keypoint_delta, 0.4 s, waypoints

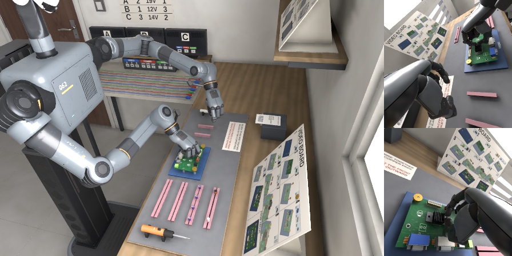R -57 803 842, 6 100 -2, 80 -6 -60, 0, tips 17 36 107, 25 55 109, 6 45 64, -14 43 57. L 50 740 1024, 0 100 0, -32 0 95, 16, tips 17 -23 108, 26 -69 109, 6 -44 75, -13 -40 66. Base. Camera 1653, -4 61 79, 100 6 0

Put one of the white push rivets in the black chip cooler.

R500502499496500503504500498t500496500i500504500m500499500r500500500 L500500500502500496499500504t500499500i500500500m500500499r500500500 B500500500
